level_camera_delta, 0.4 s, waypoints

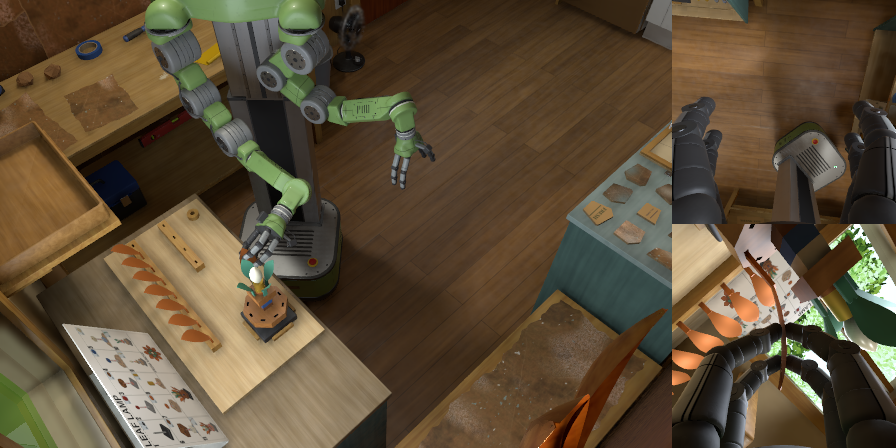R -326 1346 899, -52 13 -85, 62 -63 -48, 0, tips 18 -7 146, 18 7 146, -18 7 146, -18 -7 146. L 163 1422 1280, 18 98 -10, -70 5 -71, 126, tips 18 74 147, 18 -74 147, -18 -74 147, -18 74 147. Base. Camera 1540, -5 80 60, 100 6 0

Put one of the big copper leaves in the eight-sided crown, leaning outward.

R496500496508500491500t500521488i500469481m500471482r500531480 L500500500 B500500500
